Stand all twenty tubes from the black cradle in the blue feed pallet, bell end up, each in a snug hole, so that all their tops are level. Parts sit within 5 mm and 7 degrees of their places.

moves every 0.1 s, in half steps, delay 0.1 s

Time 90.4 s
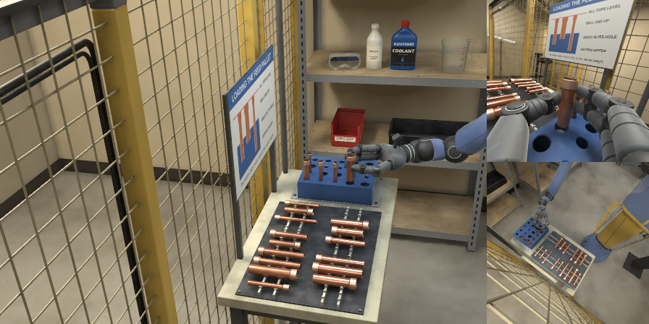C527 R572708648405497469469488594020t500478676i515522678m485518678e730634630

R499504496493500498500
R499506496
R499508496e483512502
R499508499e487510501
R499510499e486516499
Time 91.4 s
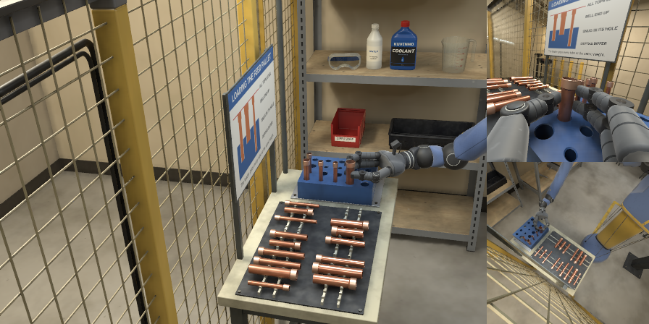C527 R572714648405496469469491595020t500478676i515522678m485518678e727638630

R500502497
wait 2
Rt500515495i500490497m500488496
Rt500503499i500498499m500497499
Rt500499500i500501500m500501500
Rt500498500i500502500m500502500
Rt500497500i500503500m500503500
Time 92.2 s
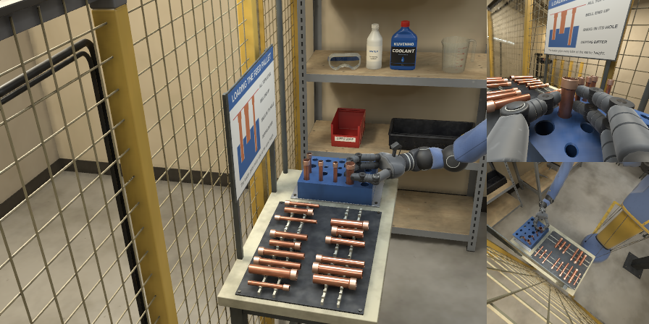C527 R572715648405496469469491595023t500476676i515524678m485519678e726639630

Rt500496500i500504500m500504500
Ri500503500
Ri500501500m500505500
R500496497m500504500
hold
R504496499t500499500m500502500
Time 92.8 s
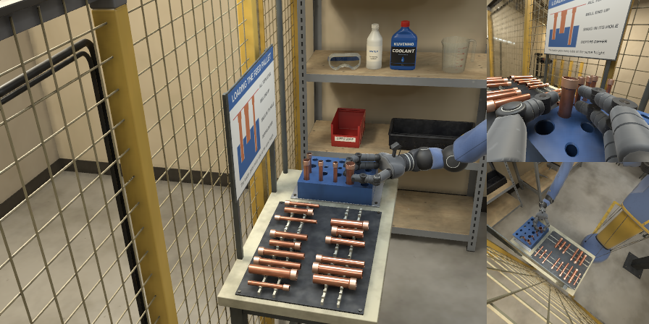C527 R572715648405496469469491595032t500472676i515527678m485525678e726639630

R515494502
R528490507
R542480510
R552470507506500500500
R557464494519500497500
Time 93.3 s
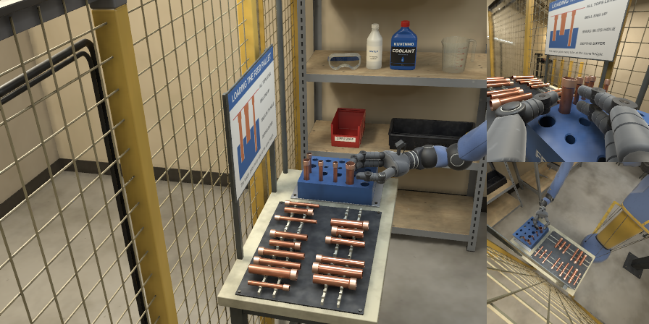C527 R577714650405496469469491595034t500471676i515527678m485527678e730636629

R548460475531498493500
R533456453546496488500
R516456431559492484500
R493462415569488481500
R472468404573482477500
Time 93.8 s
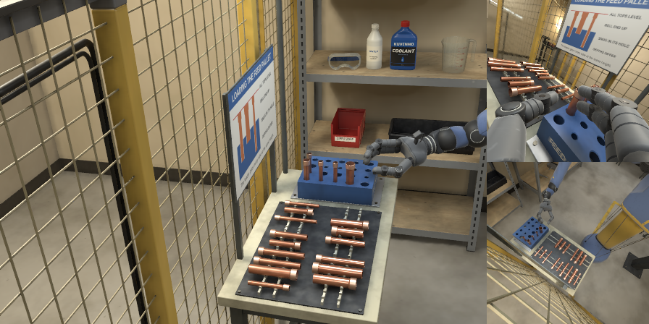C527 R588705642406513469466463586034t500471676i515527678m485527678e745615629

R450474394576474474500
R435476386578468473500
R423482386576462471500e436500528
R416484387572458472500e400510539
R413488392566454472500
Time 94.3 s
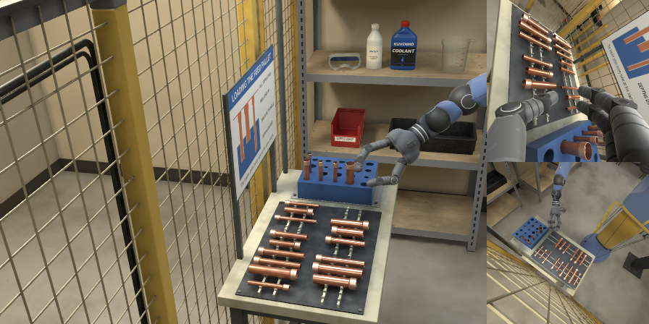C527 R575700615419552472441428537034t500471676i515527678m485527678e743607631

R418492401557456473500
R426494413546460477500
R430496420539462478500
R431498425536464478500e333496522
R434502428532466479500
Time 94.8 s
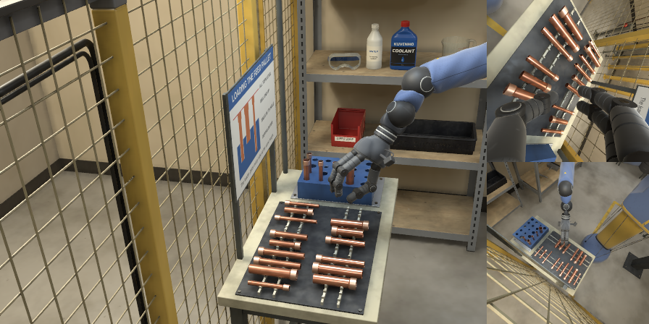C527 R555700591442579478425438476034t500471676i515527678m485527678e707612641

R434502430529464479500
R435506432526464479500
R435506432524466478500e327480479
R435510432521466478500e332476469
R434510433521464478500
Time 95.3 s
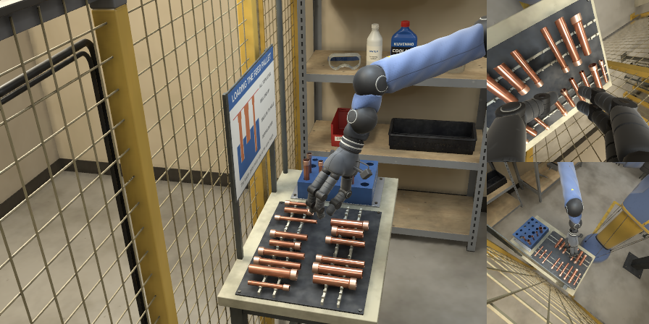C527 R539702574463592485431462438034t500471676i515527678m485527678e662609640

R437514433518464478500
R435518432518464478500
R437522433517462477500e344480426
R437526436514464479500e351462419
R441534441512468481500e363450414
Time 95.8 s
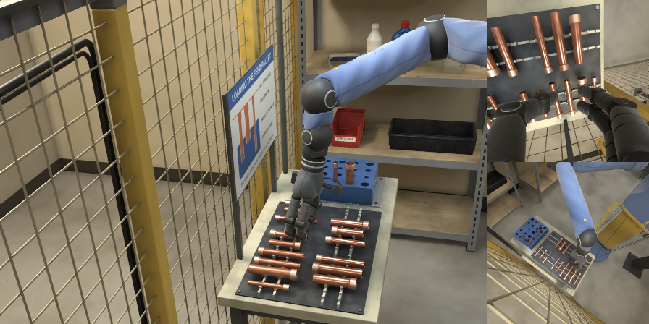C527 R522707557486599492452486413034t500471676i515527678m485527678e620603625

R454540455509476486500e390454424
R473544473506484492500e434484449
R489538488e469508474
R500534494500498500500
R501518499500500500500
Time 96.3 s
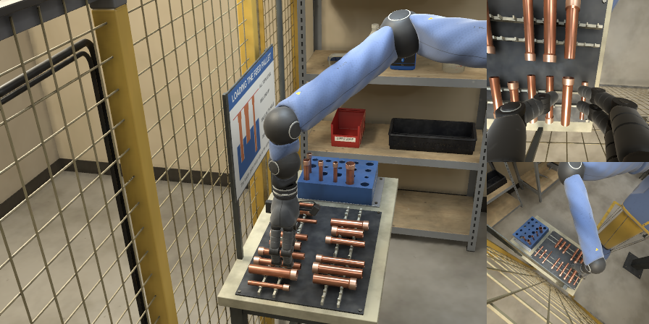C527 R512718548498600497469497405034t500471676i515527678m485527678e596596609

R500508497
hold
hold
Rt500503500i500498500m500497500
Rm500495500
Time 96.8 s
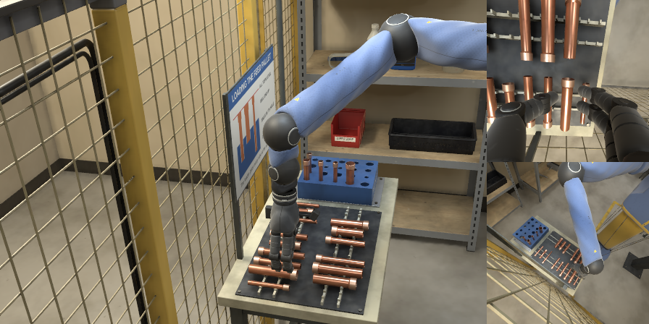C527 R512721548499600497469497405034t500471676i515527678m485527678e595598608

hold
hold
hold
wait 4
R503510497
R504522496497502500500
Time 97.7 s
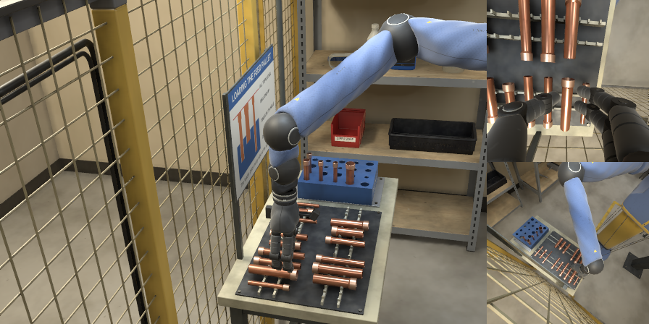C527 R512721548498600497469497405027t500474676i515525678m485522678e596598608

R503528494
R502526496
R502524496
R502522496
R500516497
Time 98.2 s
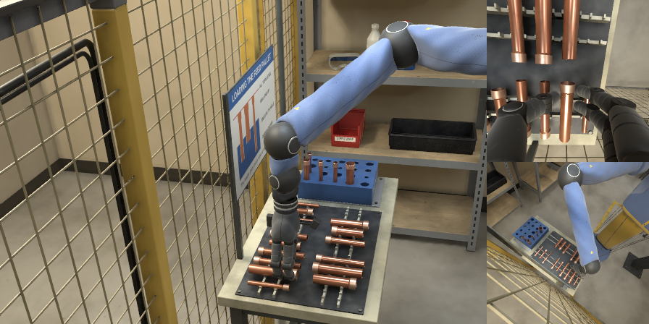C527 R512728547499600496468495405027t500474676i515525678m485522678e596603608

R500510497
R500504497
hold
hold
hold
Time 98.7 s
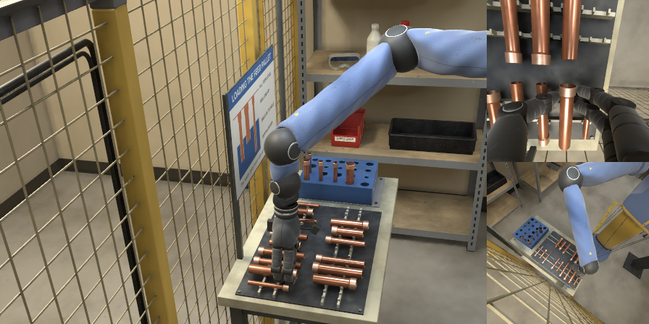C527 R512731547499600496468495405027t500474676i515525678m485522678e596605608

Rt500505500i500496500m500495500
hold
Ri500496500m500495500
Rt500501500i500500501m500499500
Rt500509497i500494498m500493497
R500498497t500518492i500487495m500486494
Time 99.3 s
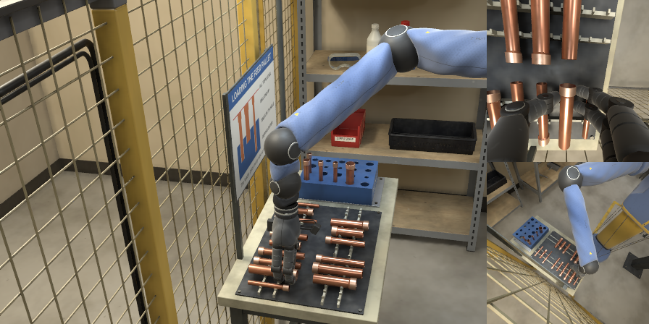C527 R512731547498600496468495405023t500476677i515523678m485520679e596605608

Rt500524489i500482493m500481492
Rm500482493
Rt500522491
Rm500481493
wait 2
R500486497
R500472497
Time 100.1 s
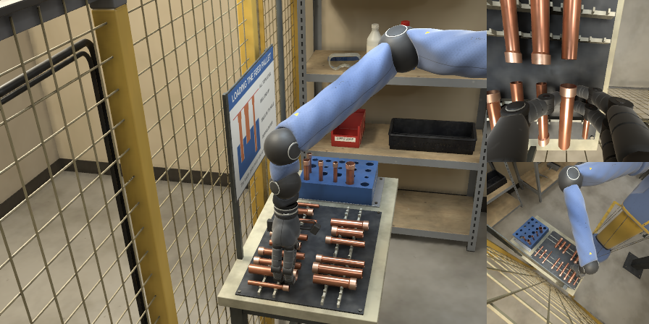C527 R512731547499600496468495405020t500478676i515522678m485519678e595605608

R501454499e501472504
R504442502500502500500e509466510
R508436515498508504500e529466525
R515436532497516508500
R526434555491526514500
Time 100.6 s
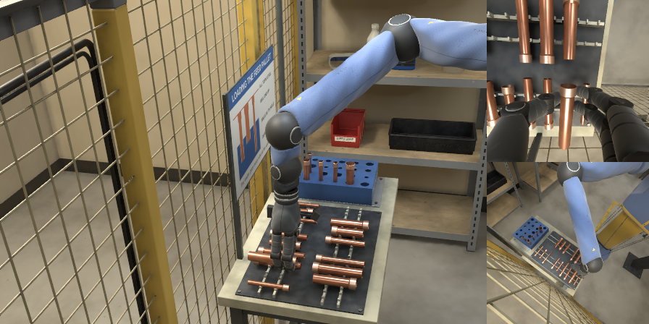C527 R513720549497600495466495406020t500478676i515522678m485519678e599597611

R533432575488534516500
R537434588485540519500
R538442587483540520500
R540448588481540520500e647486566
R538452587478540520500e646488557
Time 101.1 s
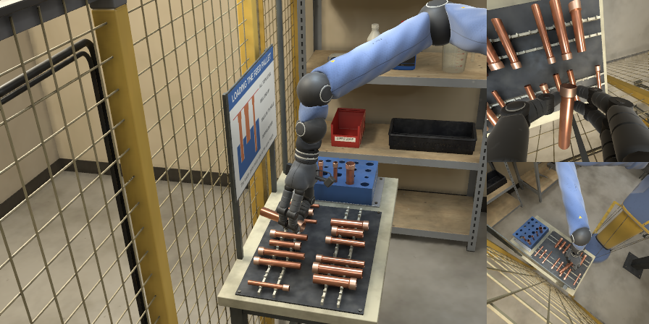C527 R520703569479597488441478422020t500478676i515522678m485519678e629595630

R537452588476542519500
R540458591474542519500
R541458595471544521500
R542462600465544521500e666528519
R545460605461546522500e660526509
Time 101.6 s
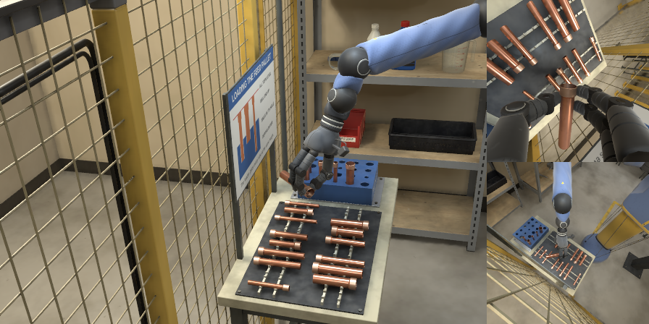C527 R530692593457588480423453457020t500478676i515522678m485519678e669596642

R546460613455548522500e659530499
R547466617447550522500e646532491
R547470623439548523500e632530485
R548474624434548522500e616532481
R547482620430544521500e594536479
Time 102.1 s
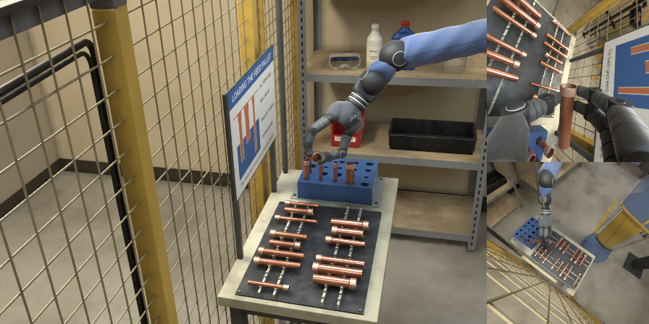C527 R541682623432567470427433517020t500478676i515522678m485519678e707603642

R541490614425540522500e569538481
R536500602425536519500
R527510583431526517500
R519516569436520515500
R513524559438516515500
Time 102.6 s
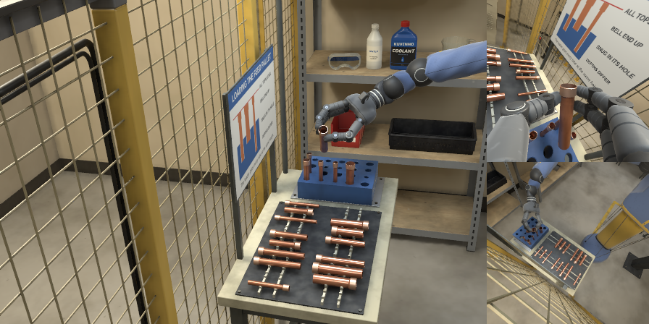C527 R551679652413533464452457576020t500478676i515522678m485519678e724611637

R509532549441514516500
R504540537446510514500e468586489
R500548524457506512500
R495552513473504509500
R496546501486502505500e474572483
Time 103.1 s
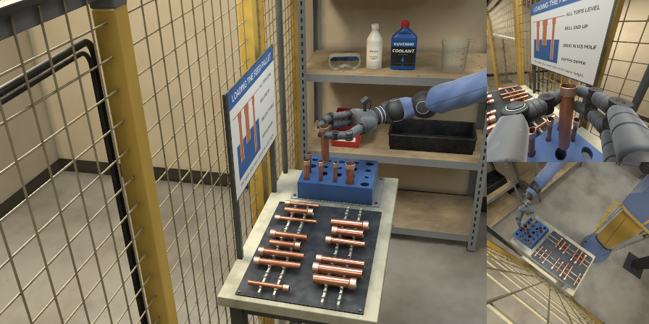C527 R554687666407505463463495593020t500478676i515522678m485519678e720629635

R496532496e482552486
R499516493
R499502496
hold
hold
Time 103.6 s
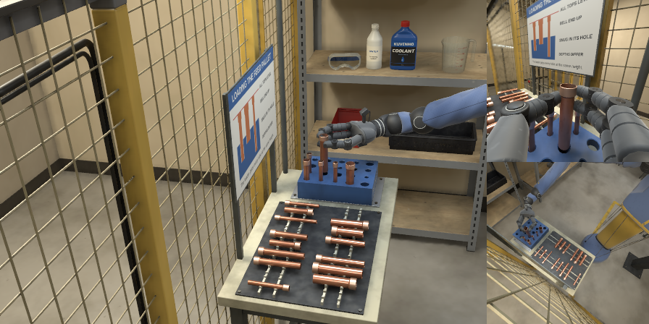C527 R553695667407501464464500593020t500478676i515522678m485519678e717638632

hold
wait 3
R499500496501500501500
R499504493e492522494
R499508493501500501500e495526491
R500510497e490526492
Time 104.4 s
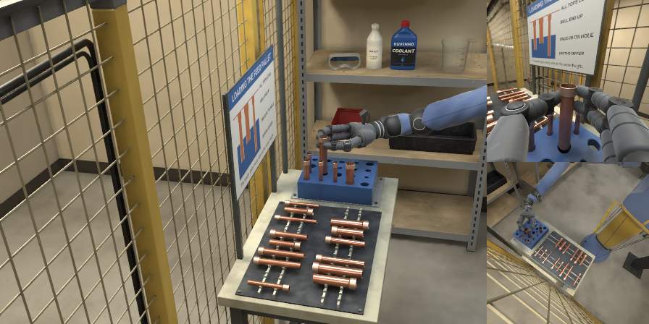C527 R553696666407501464464500593020t500478676i515522678m485519678e717639632

R500514497
R500522497
R500530497
R500534497
R502536496
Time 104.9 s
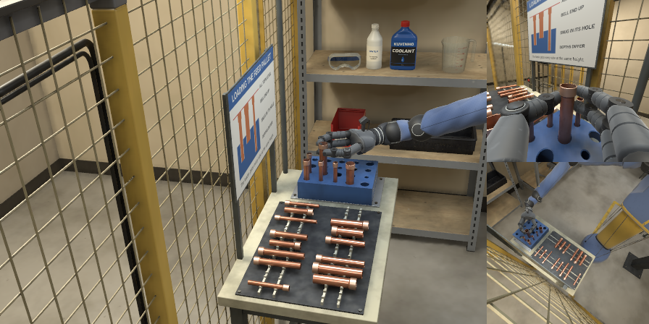C527 R553703666407500464464499593020t500478676i515522678m485519678e715644630

R502534496
R500528497
R499518496
R499510496
R500506497t500521491i500482493m500481492
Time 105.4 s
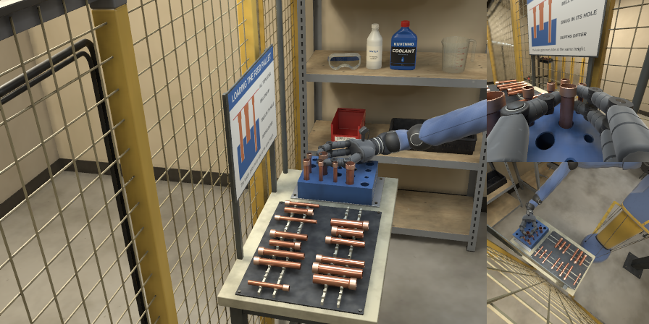C527 R553711666407500464464499593020t500478676i515522678m485519678e712649629

hold
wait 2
Rt500511496i500491497m500490497
Rt500500501i500499500m500499500
Rt500498500i500501500m500501500
Rt500498500i500503500m500503500
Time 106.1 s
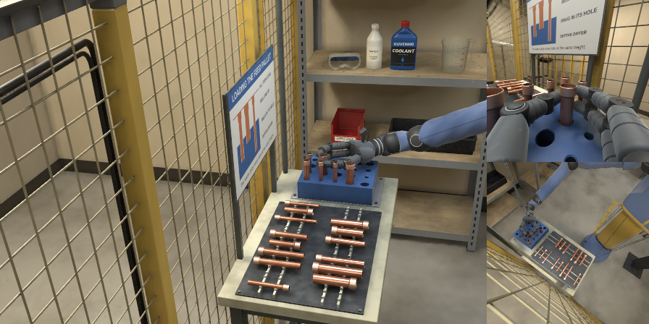C527 R553712666407500464464499593022t500477677i515522678m485520678e712650629

Rt500498499
hold
hold
hold
R507496499i500499500
R515496502i500499500m500503500
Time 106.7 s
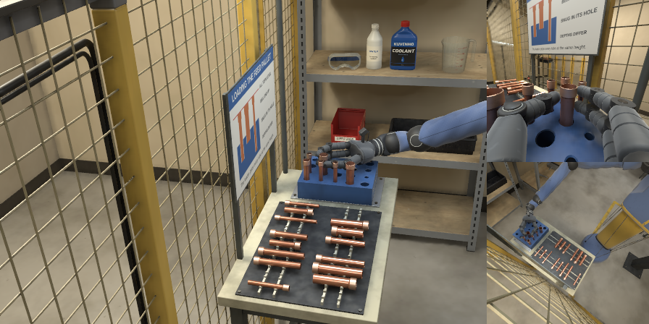C527 R552712666407500464464499593027t500475676i515525678m485523678e712650629

R525490507i500499500
R531484510i500501500
R538476509503500500500i500501500
R542464508509502498500t500499501
R543446499519502494500
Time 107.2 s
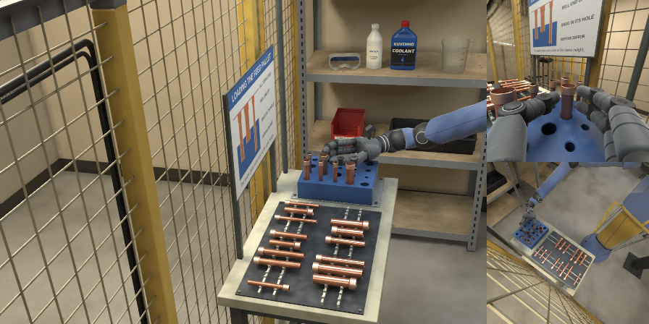C527 R559710669407501464464499593028t500475676i515525678m485525678e717647629

R539434481533504489500
R530428456549504485500
R520432430563502480500
R506442405572496475500
R498454388578490473500
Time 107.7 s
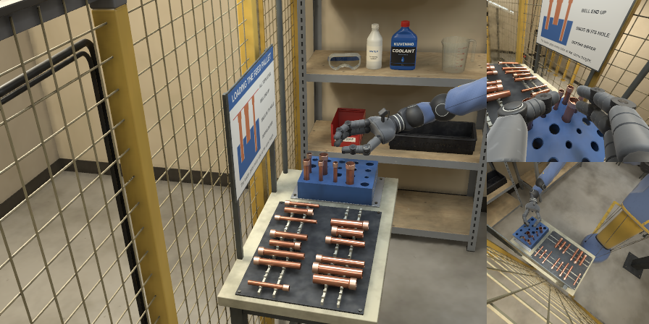C527 R567695661406522472466470589029t500474677i515525678m485526678e736622632

R490468376579484471500
R484478372579478468500
R479486370577472465500
R475490366574468463500
R474496370567466464500
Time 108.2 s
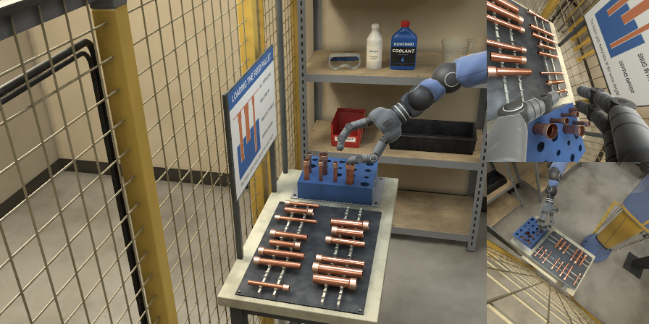C527 R565689630420559489443431544030t500474677i515525678m485526678e739610632

R475502377558464463500
R476506387551466464500e358522531
R475506398544468465500
R475506407538470468500
R476508411534470469500
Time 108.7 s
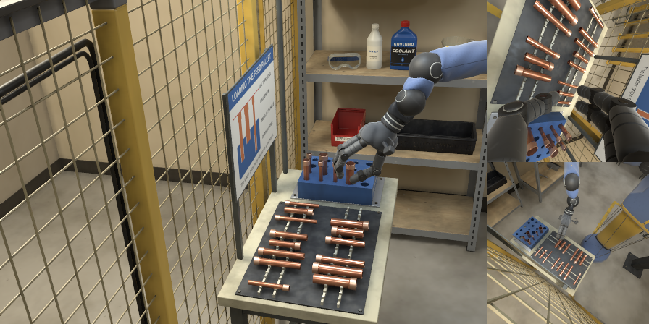C527 R560691601442581505419443487030t500474677i515525678m485526678e709616640

R478510417528472469500
R478510420526474469500e330482498
R480512421524474470500e328450489
R480512424524474470500e324428479
R481514425521476470500e331416472
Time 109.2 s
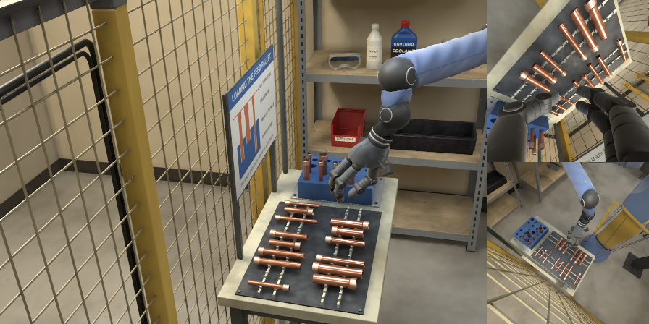C527 R555694580460590515417471453030t500474677i515525678m485526678e666613640

R481514428518476470500e339410460
R483514431516476470500e348406449
R483516431516476470500
R485520430514474468500e360432427
R482518430513474469500e365432414
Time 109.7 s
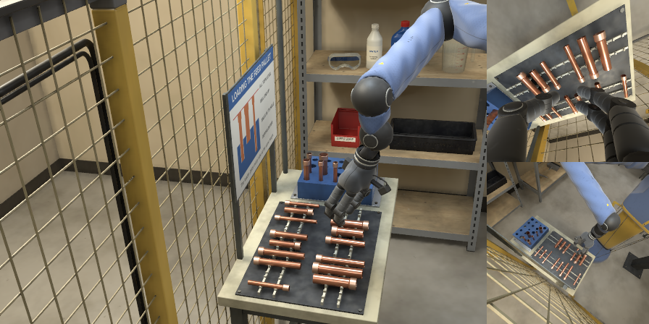C527 R551699563479595525428502431030t500474677i515525678m485526678e624591628

R481520428513472469500e371442409
R481526425510472467500e380466404
R480528424510470464500e382476394
R482540424509470465500e391486389
R482540430506472468500e399476381
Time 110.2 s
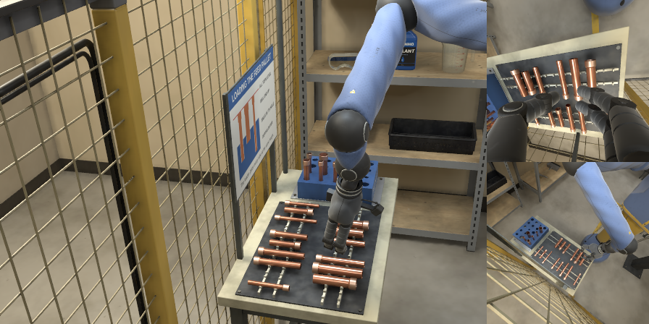C527 R547706544499595532452528417030t500474677i515525678m485526678e589578602

R486544446504476472500e419472393
R492544470502486482500e446480420
R499542490500492492500e470486452
R503536500e484494474
R503522503e493500490
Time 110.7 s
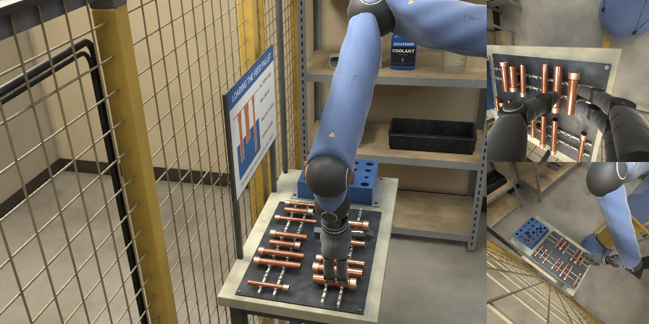C527 R544718533513592537475539411030t500474677i515525678m485526678e570572577

R503510500e499502499
hold
hold
hold
hold
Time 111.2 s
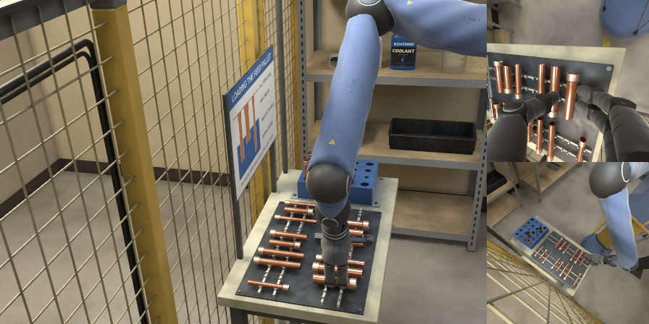C527 R544722534512592537476539411030t500474677i515525678m485526678e569571575

hold
R501498499
hold
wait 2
R503510497499500501500
R506522500496498504500
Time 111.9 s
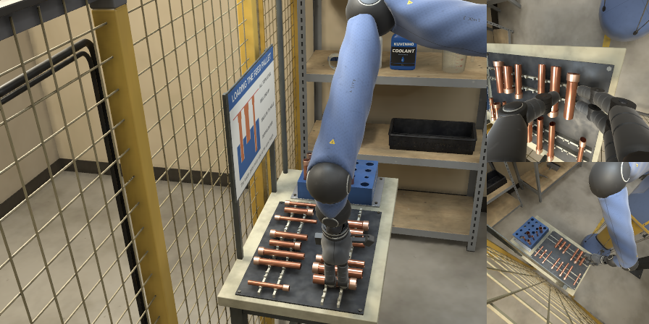C527 R544722534512592536475538411030t500474677i515525678m485526678e569571575

R506530503
R503528506
R501526501499500501500
R503522500
R503516500
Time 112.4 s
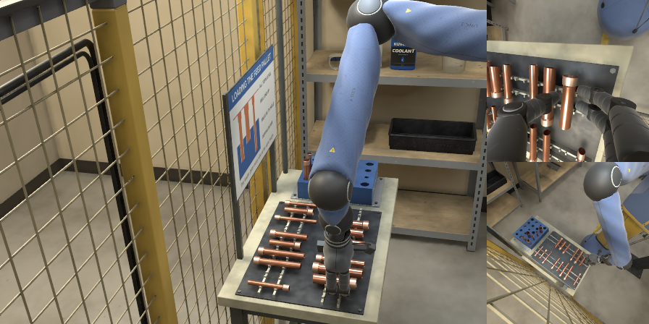C527 R545730535510593534475536410030t500474677i515525678m485526678e570577578

R503510500
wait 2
R500498497
hold
Rt500505500i500496500m500495500
Ri500495500m500494500
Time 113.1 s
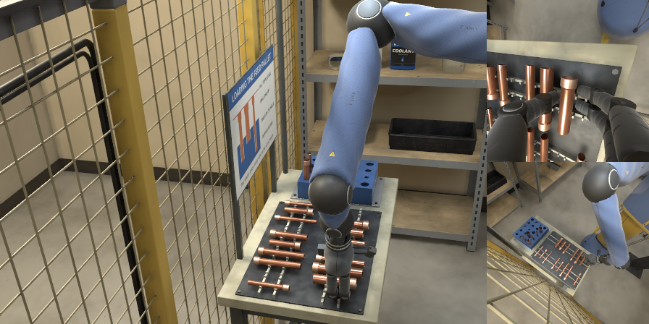C527 R545732535510593534475536410029t500474677i515525678m485526678e570579578

Rt500506500
Rt500500499i500499500m500494500
Rt500505498i500497499m500496499
Rt500514494i500490496m500490496
Rt500523491i500484494m500485494
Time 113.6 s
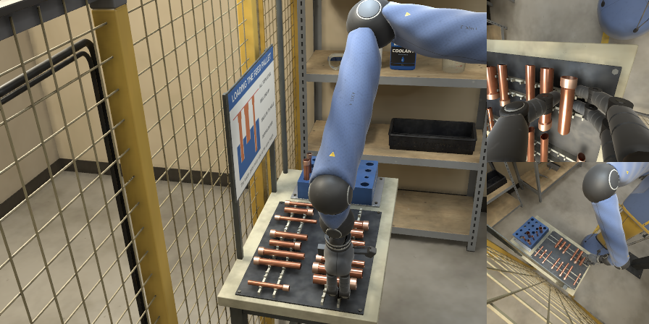C527 R545732535510593534475536410022t500476677i515522678m485520679e570579578

Rt500525490i500483494m500483493
R500496497
R500486494
R499472493e501480499
R499458490t500522490e502468496
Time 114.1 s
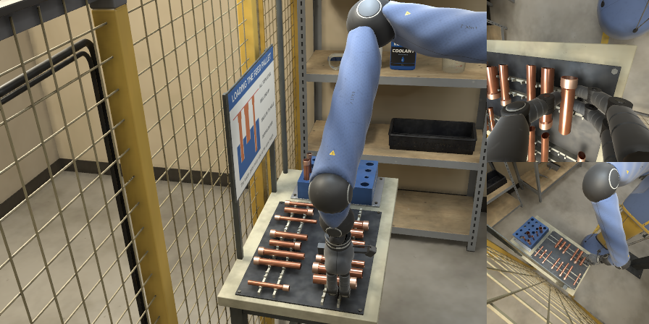C527 R545731535510593534475535410019t500479676i515520677m485519678e570579578

R499448490500502503500
R503442500497508508500
R510440517494516517500e544452549
R521442538492524527500e569442575
R526446549487532533500e592446595
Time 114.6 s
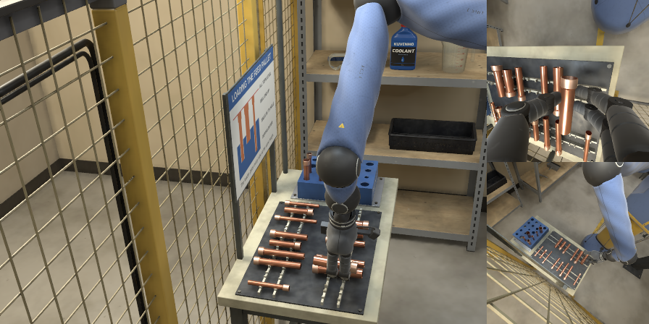C527 R546717537504595531465530411019t500479676i515520677m485519678e575568583

R529456555483534535500
R529464555481534533500
R527468554483534532500
R524470551482532530500
R523474549479530527500e644514599
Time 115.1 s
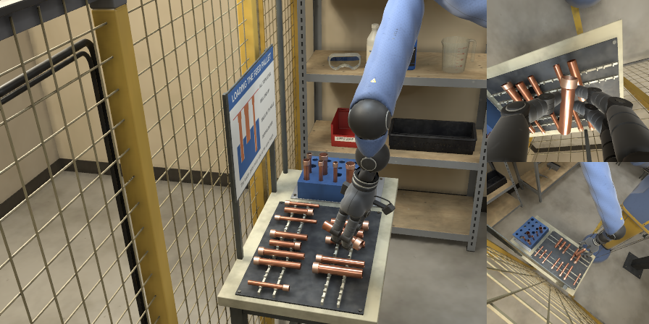C527 R553707552482597519434503425019t500479676i515520677m485519678e603560610

R523478546479528524500e643520589
R523480546479526524500e649530581
R523480546479526524500e656538574
R523484546478526523500e663544566
R522484545475524520500e667546556
